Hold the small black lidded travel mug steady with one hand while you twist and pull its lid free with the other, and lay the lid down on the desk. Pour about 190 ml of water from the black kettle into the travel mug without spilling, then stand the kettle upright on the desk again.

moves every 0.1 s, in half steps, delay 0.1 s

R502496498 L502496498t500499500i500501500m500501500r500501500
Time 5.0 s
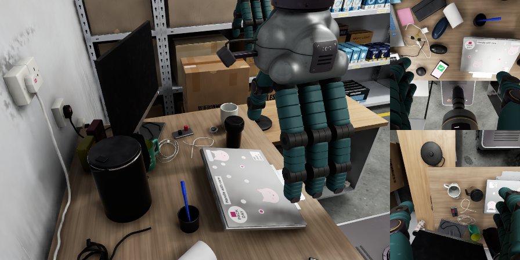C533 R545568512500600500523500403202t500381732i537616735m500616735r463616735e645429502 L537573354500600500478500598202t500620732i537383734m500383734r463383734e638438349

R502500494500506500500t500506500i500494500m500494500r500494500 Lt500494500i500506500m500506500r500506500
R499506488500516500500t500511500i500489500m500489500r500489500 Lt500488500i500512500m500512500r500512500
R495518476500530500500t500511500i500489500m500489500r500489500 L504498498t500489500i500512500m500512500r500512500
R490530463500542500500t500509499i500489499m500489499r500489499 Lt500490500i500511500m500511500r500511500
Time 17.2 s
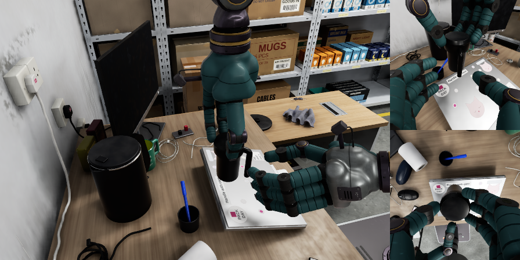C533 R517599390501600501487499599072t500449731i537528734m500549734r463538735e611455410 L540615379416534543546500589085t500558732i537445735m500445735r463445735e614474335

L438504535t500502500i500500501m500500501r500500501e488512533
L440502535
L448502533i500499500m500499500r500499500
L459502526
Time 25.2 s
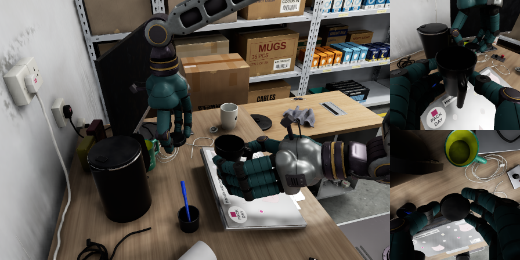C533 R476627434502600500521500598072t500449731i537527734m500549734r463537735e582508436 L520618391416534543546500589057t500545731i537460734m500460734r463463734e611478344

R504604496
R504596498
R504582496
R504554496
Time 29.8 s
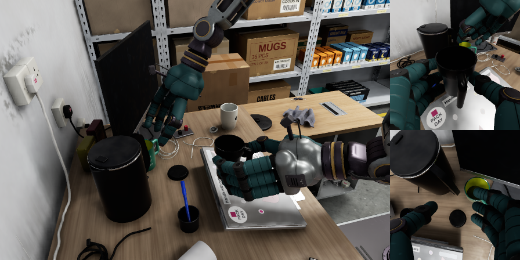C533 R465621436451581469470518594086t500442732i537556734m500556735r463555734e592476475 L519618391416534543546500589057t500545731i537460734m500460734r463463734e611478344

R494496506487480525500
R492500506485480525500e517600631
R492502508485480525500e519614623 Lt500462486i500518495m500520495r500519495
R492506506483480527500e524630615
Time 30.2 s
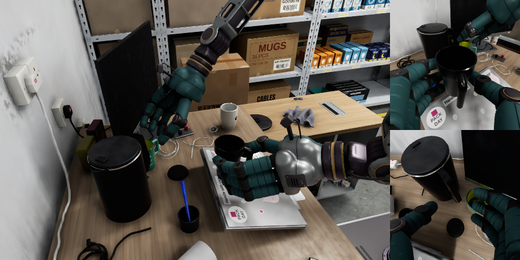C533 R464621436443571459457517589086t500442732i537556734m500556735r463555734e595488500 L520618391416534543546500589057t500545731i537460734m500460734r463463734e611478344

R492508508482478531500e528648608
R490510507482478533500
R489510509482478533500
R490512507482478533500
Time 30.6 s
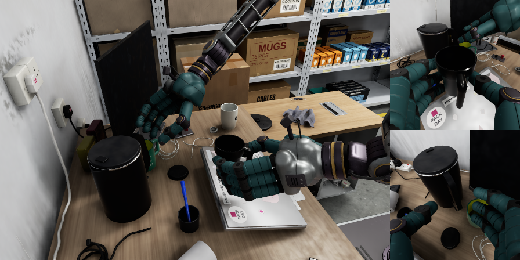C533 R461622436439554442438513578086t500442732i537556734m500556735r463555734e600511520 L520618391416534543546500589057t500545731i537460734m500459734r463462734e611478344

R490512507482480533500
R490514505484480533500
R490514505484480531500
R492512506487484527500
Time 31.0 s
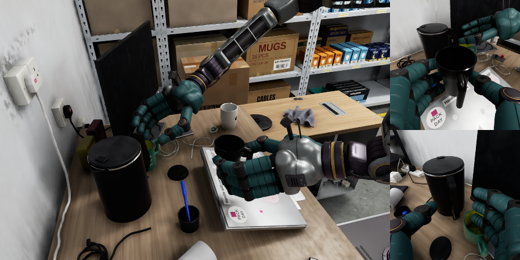C533 R458624437440534428424504565086t500442732i537556734m500556735r463555734e603535525 L520618391416534543546500589057t500545731i537460734m500459734r463462734e611478344

R496512504489488523500
R498506500491492516500
R502504500493496510500
hold
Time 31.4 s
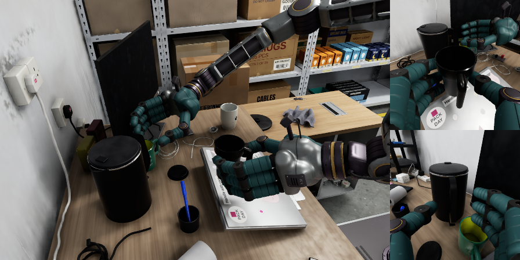C533 R456626438445519419417496556086t500442732i537556734m500556735r463555734e602552517 L519618391416534543545500589057t500545731i537460734m500459734r463462734e611478344

R504500498
hold
hold
hold
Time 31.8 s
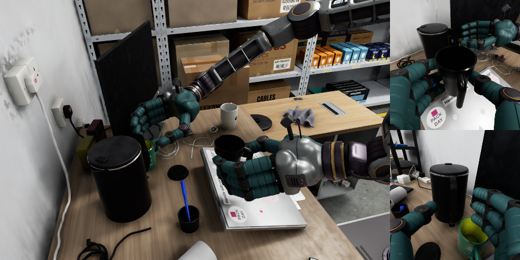C533 R456626438444517419417495556086t500442732i537556734m500556735r463555734e602555516 L520618391416534543546500589057t500545731i537460734m500459734r463462734e611478343

hold
R504492498
hold
hold
hold
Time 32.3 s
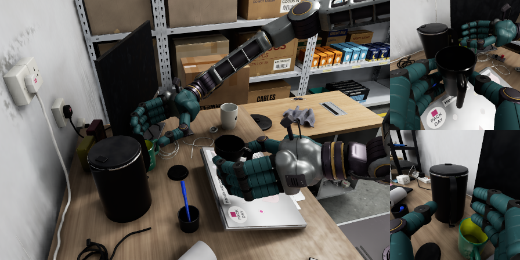C533 R456626437444517419417495556086t500442732i537556734m500556735r463555734e602554517 L520618391416534543546500589057t500545731i537460734m500459734r463462734e611478343

R504496496t500503500i500497500m500497500r500497500
R502498494t500508500i500492500m500492500r500492500
R501500490t500512500i500488500m500488500r500488500
R499500488t500512500i500488500m500488500r500488500
R497502484t500512500i500488500m500488500r500488500
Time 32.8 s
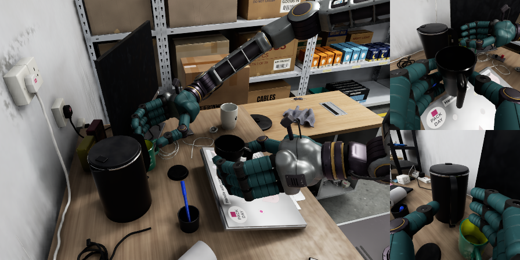C533 R456626437444517419417495556073t500448732i537549734m500549735r463549735e601555516 L520618391416534543546500589057t500545731i537460734m500459734r463462734e611478343

R495504482t500512500i500488500m500488500r500488500
R495506478t500504500i500498500m500498500r500498500
R495506478502500500500t500515496i500492498m500492498r500492498
R495506480t500503500i500497500m500496500r500497500
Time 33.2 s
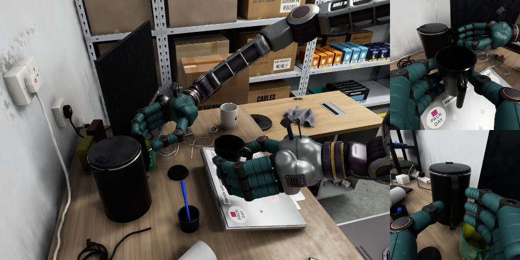C533 R454629433445517418417495555048t500460732i537537734m500537735r463536735e600557512 L519618391416534543546500589057t500545731i537460734m500459734r463462734e611478343

R493502480t500508498i500495499m500495499r500495499
R493504478t500519494i500490498m500489498r500489498
R491504479t500501500i500499500m500499500r500499500
R491504477t500510498i500494499m500494499r500494499
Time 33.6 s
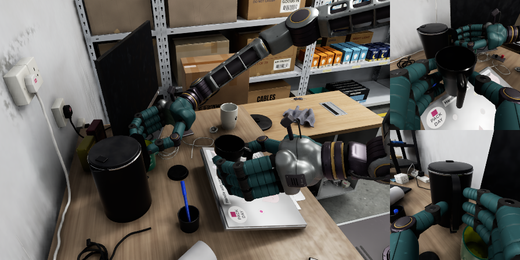C533 R452631429445518418417495555026t500474728i537529733m500528733r463528733e598559508 L520618391416534543546500589057t500545731i537460734m500459734r463462734e611478343

R489500479t500488504i500505502m500506502r500506502
R491500481t500491503
R495500486
R497500488
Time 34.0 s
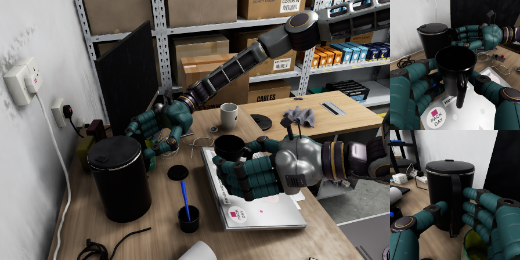C533 R449632425445518418417495555036t500468731i537532734m500532734r463531734e596561502 L519618391416534543546500589057t500545731i537460734m500459734r463462734e611478343

hold
R502494496500500502500
hold
hold
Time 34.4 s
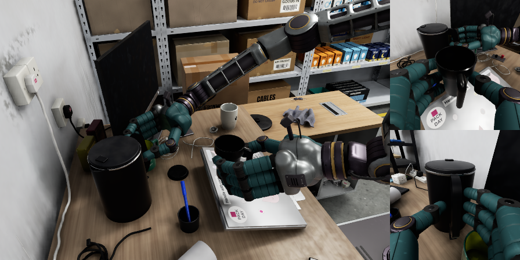C533 R449632424445517418417494555039t500465732i537532734m500533735r463532735e595562500 L520618391416534543546500589057t500545731i537460734m500459734r463462734e611478343

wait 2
Rt500504500i500495500m500495500r500495500
hold
R504496498t500504500i500495500m500495500r500495500
Rt500504500i500495500m500495500r500495500
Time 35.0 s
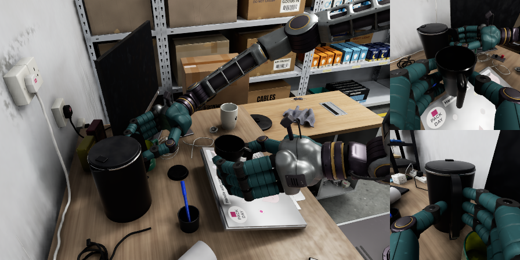C533 R449632424445517418417494555033t500468732i537529734m500529735r463529735e595562500 L519618391416534543546500589057t500545731i537460734m500459734r463462734e611478343

Rt500504500i500495500m500495500r500495500
Rt500504500i500495500m500495500r500495500
Rt500504500i500495500m500495500r500495500
Rt500504500i500495500m500495500r500495500
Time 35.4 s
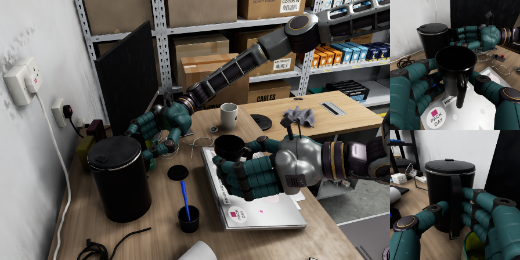C533 R449632424445517418417494555023t500472731i537523734m500523735r463523735e595562499 L519618391416534543546500589057t500545731i537460734m500459734r463462734e611478343

Rt500504500i500495500m500495500r500495500
Rt500504501i500495500m500495500r500495500
Rt500504501i500495500m500495500r500495500
Rt500504500i500495500m500494500r500495500
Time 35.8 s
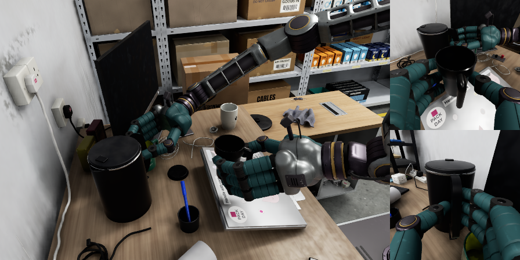C533 R449632424445517418417494555014t500476732i537518735m500518735r463518735e595562499 L519618391416534543546500589057t500545731i537460734m500459734r463462734e611478343

Rt500505500i500495500m500494500r500495500
Rt500506500i500495500m500494500r500495500
Ri500495500m500499500r500499500
Rt500506497i500497498m500496498r500496498
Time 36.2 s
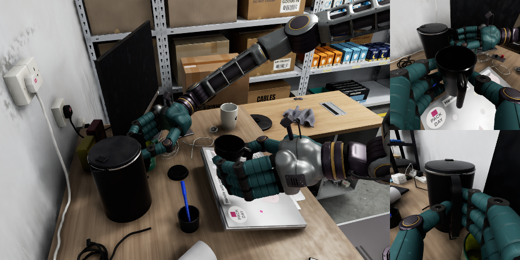C533 R448632424445517418417494555003t500481732i537513735m500512735r463513735e595562499 L519618391416534543546500589057t500545731i537460734m500459734r463462734e611478343

Rt500519491i500490495m500489495r500489495
Rt500530483i500484492m500482492r500482492
Rt500532482i500482492m500481491r500481492
Rt500532482i500482492m500481491
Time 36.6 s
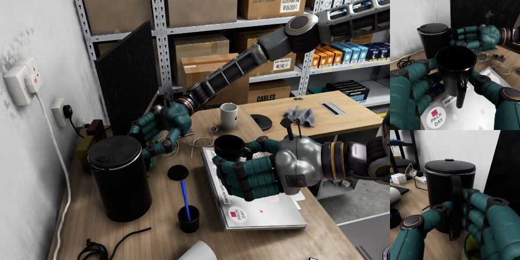C533 R448633423445517419417495555000t500486730i537510733m500509734r463509733e595563499 L519618391416534543546500589057t500545731i537460734m500459734r463462734e611478343

Rt500531483m500482492
hold
hold
R504490496
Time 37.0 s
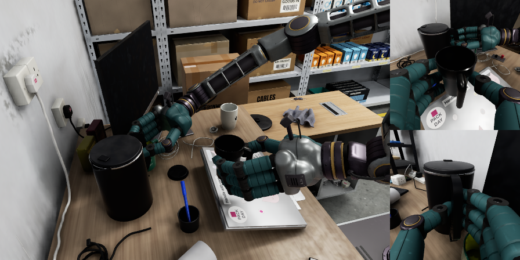C533 R448632424444516419417495556000t500487729i537509732m500509733r463508733e595563500 L519618391416534543546500589057t500545731i537460734m500459734r463462734e611478343

R504490494504498498500
R506486494
R506482494504496498500
R506478494498496498500
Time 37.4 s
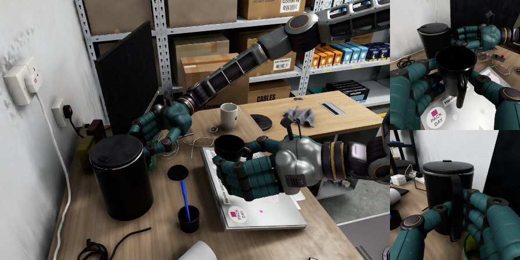C533 R449632424444517419417495556000t500487729i537508732m500509733r463508733e595562501 L519618391416534543546500589057t500545731i537460734m500459734r463462734e611478343

R508474492492496496500
R512474493486496495500
R512472493482496497500
R512472493480496497500i500484493r500490495
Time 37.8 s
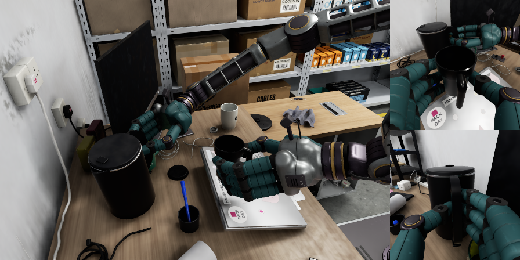C533 R450629422447514417416501554000t500489729i537508733m500510734r463504731e595562499 L519618391416534543546500589057t500545731i537460734m500459734r463462734e611478343

R515468489478496499500i500483492r500493496
R519458485482498501500m500480492r500493497
R521446487486500501500r500495498
R521446491490500501500t500528484
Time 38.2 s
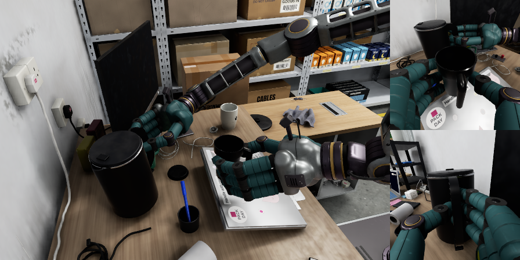C533 R452624420449506414415510552000t500489728i537508734m500511733r463501730e595565498 L519618391416534543546500589057t500545731i537460734m500459734r463462734e611478344

R518452493 L504494498
R512466495
R508474496t500529484m500479492r500496499
hold
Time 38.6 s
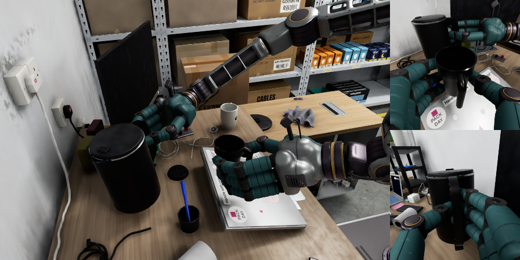C533 R454618419448506414415511552000t500489728i537508734m500511733r463501730e597558507 L519618391416534543546500589057t500545731i537460734m500459734r463462734e611478343

R506486494490498505500
hold
R504488496
Ri500482491r500497500
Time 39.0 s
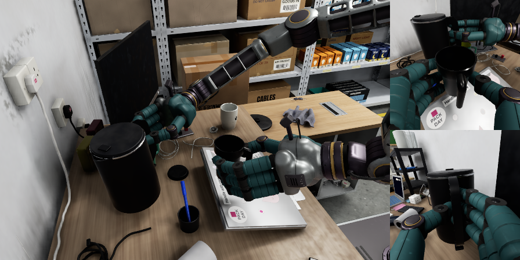C533 R455618419449504414414511551000t500489728i537508734m500511733r463502730e597559506 L519618391416534543546500589057t500545731i537460734m500459734r463462734e611478343

R504486500492500504500
hold
R504488496492500504500
R504488496492502506500
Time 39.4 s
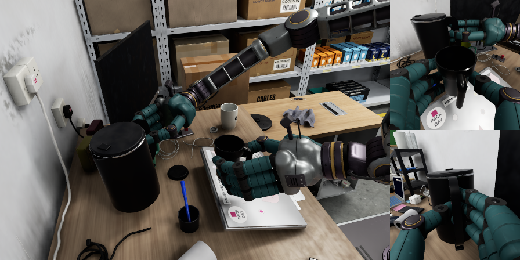C533 R455617419449503414414511551000t500489728i537507734m500511734r463502730e597560506 L519618391416534543546500589057t500545731i537460734m500459734r463462734e611478343

hold
Rt500530483i500482490m500480492r500498501
hold
hold
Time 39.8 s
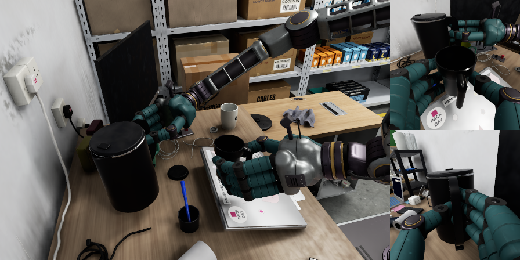C533 R454617419449502414415511551000t500489728i537507734m500511734r463502730e597560506 L519618391416534543546500589057t500545731i537460734m500459734r463462734e611478343

R506486496
R506484494r500499501
hold
hold
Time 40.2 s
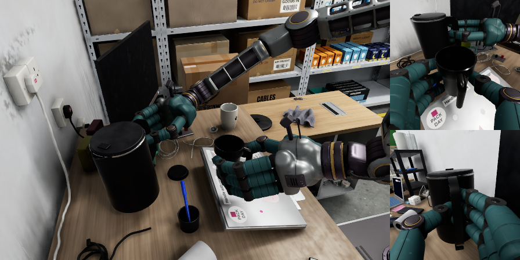C533 R455617419449502414415511551000t500489728i537507734m500511734r463502730e598560506 L519618391416534543546500589057t500545731i537460734m500459734r463462734e611478343

Rr500500502
hold
R506484496
R508474494
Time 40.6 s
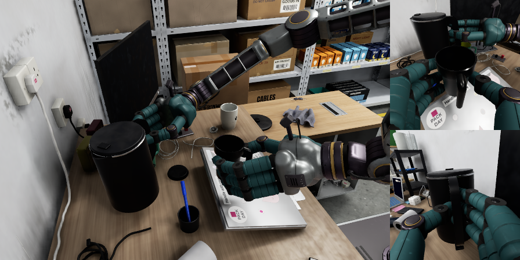C533 R455617419449502414415511551000t500489728i537507734m500511734r463502730e598560506 L519618391416534543546500589057t500545731i537460734m500459734r463462734e611478343

R512458495
R520438493t500531482i500481490r500501503
R530420500
R545408514494496504500
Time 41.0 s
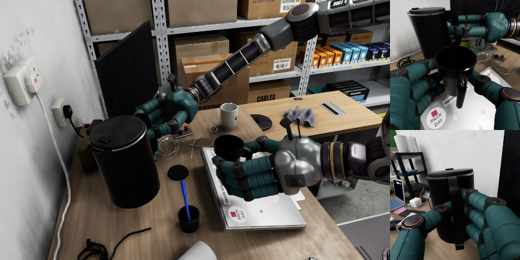C533 R457610418448503415415511552000t500489729i537507734m500511734r463502731e599555512 L519618391416534543546500589057t500545731i537460734m500459734r463462734e611478343

R558412539
R567434566496494502500
R570456582496492504500
R567470590496490504500t500532481i500481489r500502502
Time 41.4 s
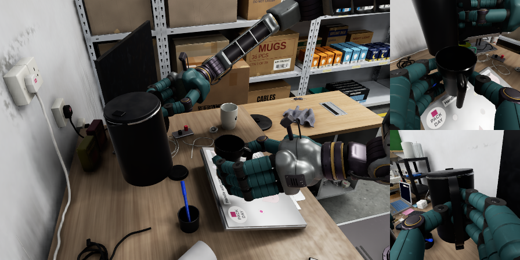C533 R469596427448505414415510552000t500489729i537507734m500511734r463502731e608541530 L519618391416534543546500589057t500545731i537460734m500459734r463462734e611478343

R567474590496490504500
R567474590498490504500 Le497502510
R569474588498490504500m500479492r500502503
R569474590496492502500 L504494498498500500500
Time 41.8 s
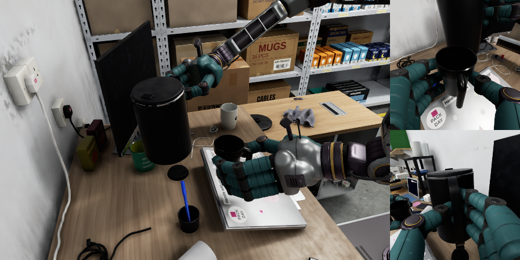C533 R483593446452508413413509549000t500490728i537507734m500511734r463502731e619531542 L519618391416534543546500589057t500545731i537460734m500459734r463462734e611478344

R569472588498492502500 L504496494496500500500
R571468586502490502500 L504494494494500502500
R576462572506488500500r500503504 L502492494492500502500
R579454550514484499500 L502492494490500501500
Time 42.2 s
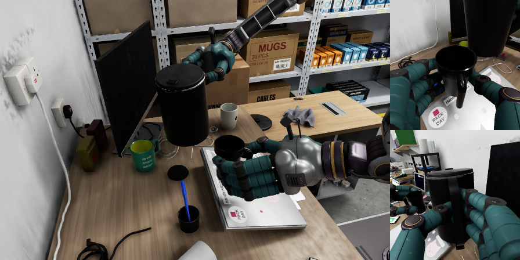C533 R495589462455511412412507546000t500490728i537507734m500511734r463502731e630520551 L519618391416535542546502589057t500545731i537460734m500459734r463462734e611477345

R577448524520482497500 L502492492488500501500
R568444500524482495500t500528484i500485492r500489495 L503492490488498501500
R559450483524482493500 L503492490488498501500
R549450475524482495500 L502492492488500501500
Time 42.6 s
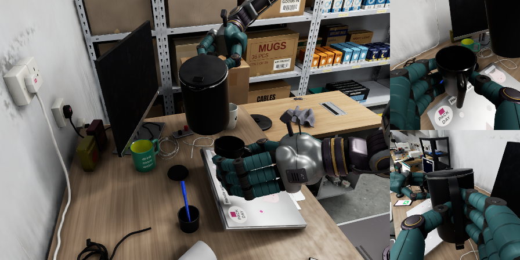C533 R512581469465531412408503538000t500489729i537507734m500511734r463501730e638496552 L519617389416538539546511588057t500545731i537460734m500459734r463462734e612475348

R546452470524484495500 L502494492486500501500
R542454470524484495500 L502494492486500501500
R540456466524486493500 L502492494488498501500
R532460464524488493500 L502492492488498501500
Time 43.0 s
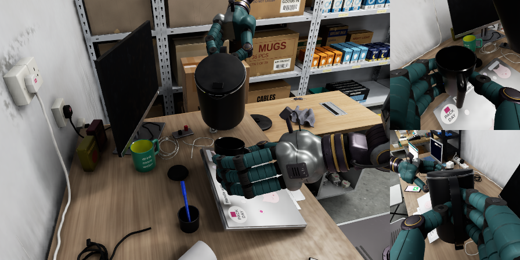C533 R520575463474548417405501530000t500489728i537508734m500511734r463501730e639473543 L519617388416540536546519587057t500545731i537460734m500459734r463462734e613472352

R522462457522492495500 L502494494488500501500e502496532
R514466455522494497500 L502494494490500501500
R507470452520496497500 L502494494492498502500
R503472448520496497500 L502494496494498502500
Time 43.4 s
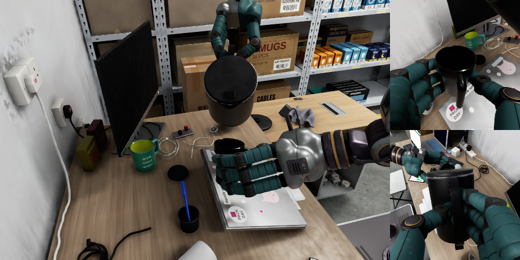C533 R526570454481566427403499525000t500489728i537507734m500511734r463501730e639456531 L519617387415542532546527585057t500545731i537460734m500459734r463462734e614470357

R499476448520498497500
R499478448520500499500 L504496498
R497476450520500499500
R498476456518500501500 L504494498500500500500
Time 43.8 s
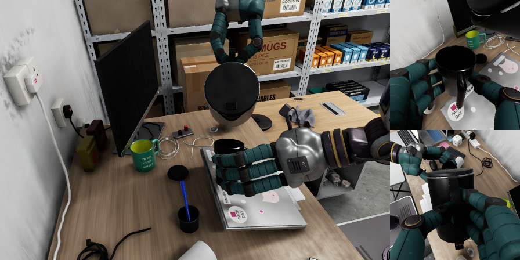C533 R525568443484577438403498524000t500489729i537507734m500511734r463502731e636446519 L519617386415543531545529584057t500545731i537460734m500459734r463462734e614470359

R500478466514500501500
R501482480508500500500
R503484488504500500500
R502488496504500500500
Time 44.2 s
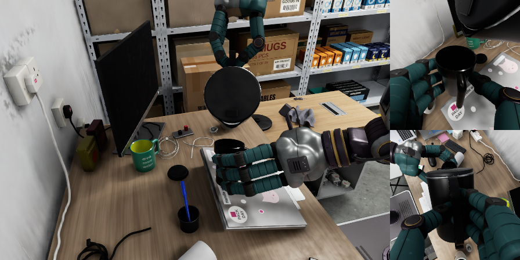C533 R524566437484583446403497523000t500489728i537507733m500511734r463502731e634441510 L519617386415543531545529584057t500545731i537460734m500459734r463462734e614470359

hold
R504488498502500500500
R504486500502500500500
hold
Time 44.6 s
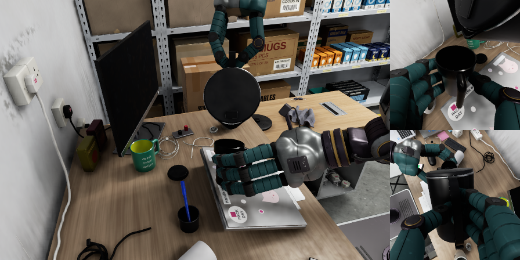C533 R524566437485584447403497523000t500489728i537507733m500511734r463502731e634441509 L519617386415543531545529584057t500545731i537460734m500459734r463462734e614470359

R504488500502500500500
hold
hold
R504488500502500500500
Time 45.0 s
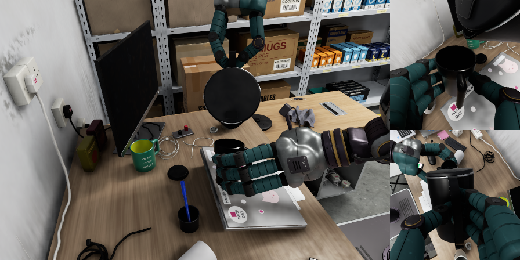C533 R524566437485584448403497523000t500489728i537507733m500511734r463502731e634440508 L519617386415543531545529584057t500545731i537460734m500459734r463462734e614470359

hold
L504494498
hold
hold
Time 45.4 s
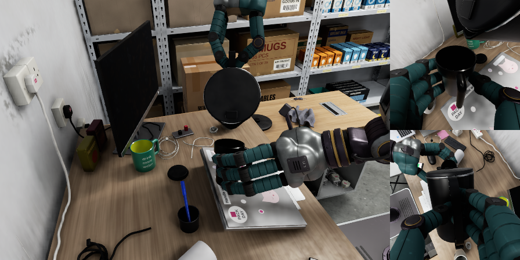C533 R524566437485584448403497523000t500489728i537507733m500511734r463502731e634440508 L519617386415543531545529584057t500545731i537460734m500459734r463462734e614470359

L504494498
hold
hold
Ri500485493r500489494
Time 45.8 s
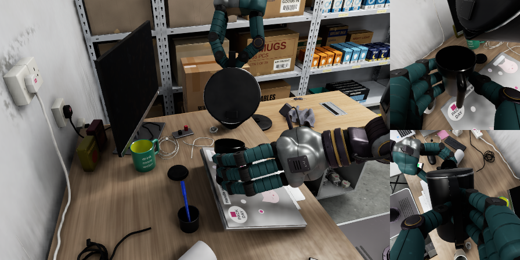C533 R524566437485584448403497523000t500489728i537507733m500511734r463502731e634440508 L519617386415543531545529584057t500545731i537460734m500459734r463462734e614470359

hold
hold
hold
R504488498502500498500
